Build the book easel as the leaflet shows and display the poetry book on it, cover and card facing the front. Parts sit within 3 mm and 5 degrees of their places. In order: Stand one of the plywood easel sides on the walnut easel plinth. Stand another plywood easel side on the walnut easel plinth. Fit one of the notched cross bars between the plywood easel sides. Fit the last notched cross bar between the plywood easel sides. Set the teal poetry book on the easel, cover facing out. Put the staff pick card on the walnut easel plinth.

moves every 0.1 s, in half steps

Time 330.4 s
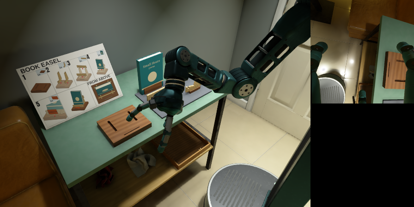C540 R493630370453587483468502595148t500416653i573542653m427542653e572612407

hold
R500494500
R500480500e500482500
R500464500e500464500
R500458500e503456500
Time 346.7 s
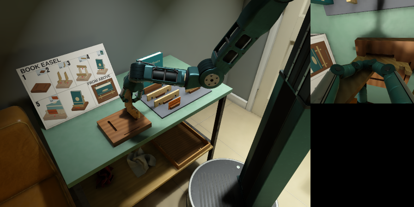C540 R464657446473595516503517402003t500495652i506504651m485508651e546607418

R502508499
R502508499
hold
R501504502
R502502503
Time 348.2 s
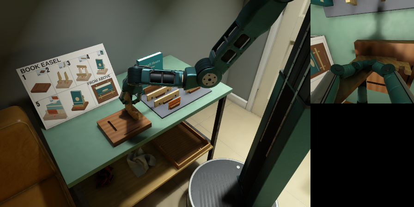C540 R464660446477595519504520402003t500495652i506504651m485509651e544606417

R502500499
hold
hold
R497496495510502498500
R494492492520502498500
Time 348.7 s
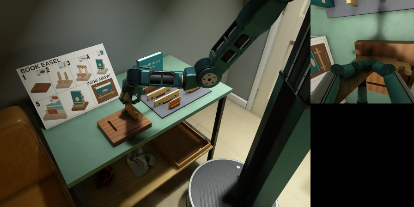C540 R464659446478595524504525403003t500495652i506504651m485509651e544606416

R493494490522502500500
R498500490517500500500
R500504490514500502500
R504508492509500506500
R504510495
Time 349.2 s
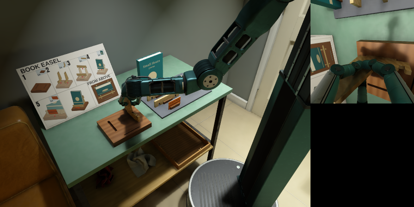C540 R464660444476590536502537407003t500495652i506504651m485509651e543605412

R502510499
R500508500
R500506500
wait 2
Rt500516490i480489486m518489489
Rt500506497i493496496m507496497
Rt500499500i501500500m499500500
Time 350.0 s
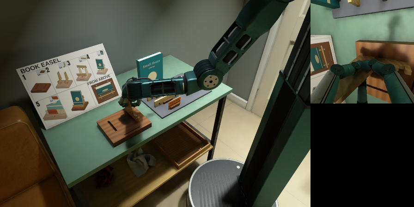C540 R464661443476590536502537407004t500495652i506504652m485509651e543605412

Rt500499500
Rt500498500i501501500m499501500
Rt500498499i501501499m499501499
Rt500493500i506503500m495503500
Rt500486499i511506500m488507500
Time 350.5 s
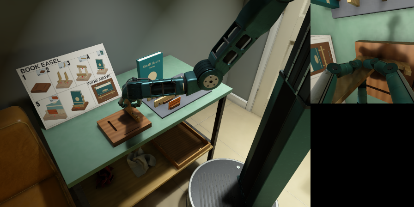C540 R464662443476590536502537407014t500489652i511506652m481511651e543605412

Rt500483500i512507500m488507501
Rt500488500i509505500m493504501
Rt500495501i505503501m499501501
Rm502499501
Rm503498500
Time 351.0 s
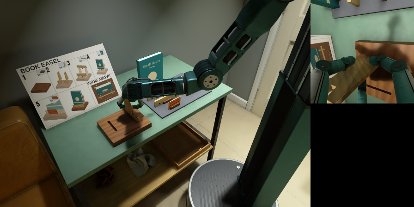C540 R464662443476590536502537407038t500475653i522513653m473516652e543605412

Rm504498500
Rm504498500
Rm504498500
hold
hold
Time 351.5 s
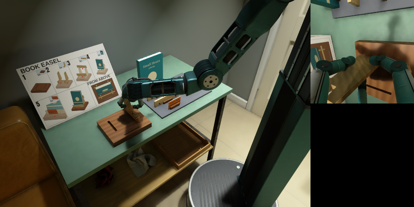C540 R464662443476590536502537407034t500475653i522513653m477513652e543605412

R505484494
R511464488
R517442479
R526426477502500499500
R553430495503506498500
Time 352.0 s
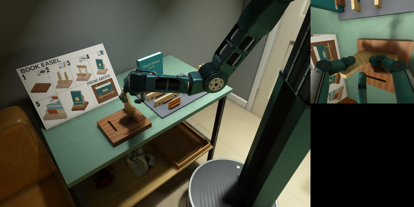C540 R469648439476590536502538407034t500475653i522513653m478513652e547607411

R578444521503512498500t500498500i502501500m499501500
R594466547504516495500
R600482567503518493500
R600492577501518492500
R598494578502518489500
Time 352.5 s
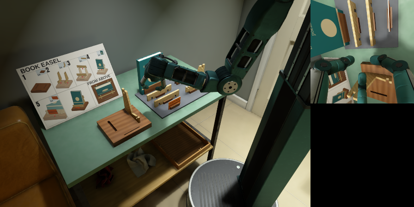C540 R494641454486590540491540409038t500473653i524514653m477513652e562614415

R597494576501520487500
R597496576498520487500
R595496577497520485500
R595496577497520485500
R595498577496522483500
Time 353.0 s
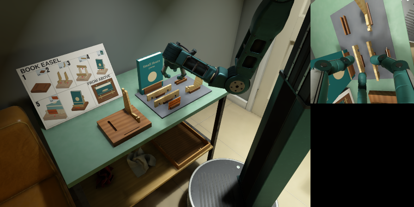C540 R520640474504592538479538410038t500473653i524514653m477513652e573616420

R593500577493522480500
R584504571492520481500
R572506562490520482500
R560508551491518484500
R547510540492514486500
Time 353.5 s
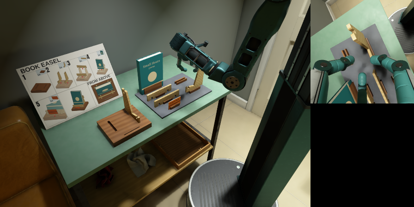C540 R541642490525593527469534411038t500473653i524514653m477513652e574616424

R531512527493510490500
R519510516494508492500
R508506509
hold
hold
hold
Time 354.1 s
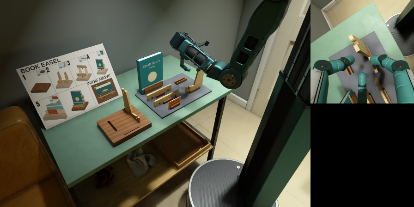C540 R545643493530593523466533412038t500473653i524514653m477513652e572615427

R504510502
R509524506
R514538510
R518548512
R519554513
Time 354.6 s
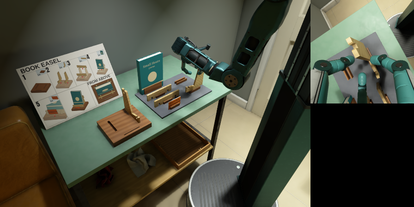C540 R548651495530592523466533412038t500473653i524514653m477513652e575616426

R519554513t500503500i497498500m502499500
R516546513t500505500i495497500m504498500
R514536510t500505500
R509524506t500505500i495497500m504498500
R505516504t500501500i498499500m501500500
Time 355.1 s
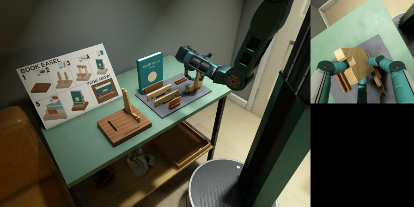C540 R551662498530593523466533412028t500478653i519511653m480511652e577616425

R502508503t500506498i493496497m507496498
Rt500501500i499499500m502499500
Rt500503499i496498498m503498499
Rt500506497i492495496m507496496
Rt500514494i483490490m516491491
